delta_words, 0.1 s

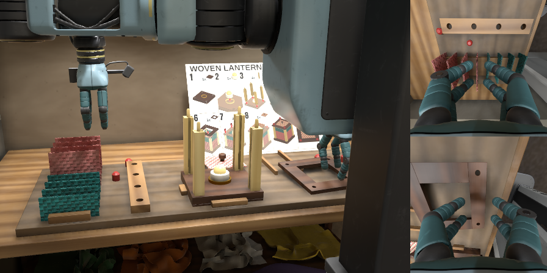R 317 345 908, -1 100 2, 33 2 -94, 46, tips 19 -31 131, 19 31 131, -19 31 131, -19 -31 131. L -249 236 916, 1 100 0, 21 0 -98, 18, tips 18 17 131, 19 -17 131, -19 -17 131, -19 17 131. Base. Camera 414, 0 28 96, 100 0 0

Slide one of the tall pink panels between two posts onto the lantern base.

R right 0t500499500i500500500m500500500r500500500 L left 51 down 24 near 9 tipleft 1 open 1t500500500i500499500m500500500r500501500
